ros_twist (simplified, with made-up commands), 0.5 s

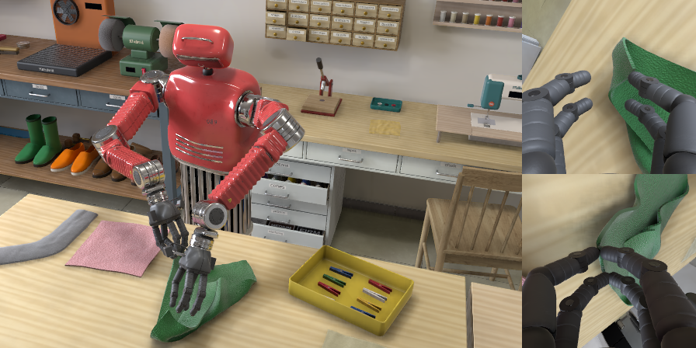R 580 254 77, 22 54 -81, -7 84 54, 0, tips 17 -18 145, 18 -1 144, -18 4 147, -18 -5 148. L 763 412 88, 62 6 -79, -49 -75 -44, 40, tips 19 28 146, 18 -28 147, -18 -28 147, -18 28 147. Camera 1613 1100 1074, -76 -43 -49, -50 87 2

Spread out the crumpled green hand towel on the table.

right_twist: {linear: {x: -0.003, y: -0.024, z: -0.011}, angular: {x: 0.14, y: 0.38, z: -0.56}}
right_gripper: {position: 0.000}
right_thumb: {thumb_x: 0.000, thumb_y: 0.000, thumb_z: 0.000}
right_index: {index_x: 0.000, index_y: 0.000, index_z: 0.000}
right_middle: {middle_x: 0.000, middle_y: 0.000, middle_z: 0.000}
right_ring: {ring_x: 0.000, ring_y: 0.000, ring_z: 0.000}
left_twist: {linear: {x: -0.143, y: -0.008, z: 0.067}, angular: {x: -0.05, y: 0.28, z: 0.02}}
left_gripper: {position: 0.040}
left_thumb: {thumb_x: 0.000, thumb_y: 0.000, thumb_z: 0.000}
left_index: {index_x: 0.000, index_y: 0.000, index_z: 0.000}
left_middle: {middle_x: 0.000, middle_y: 0.000, middle_z: 0.000}
left_ring: {ring_x: 0.000, ring_y: 0.000, ring_z: 0.000}
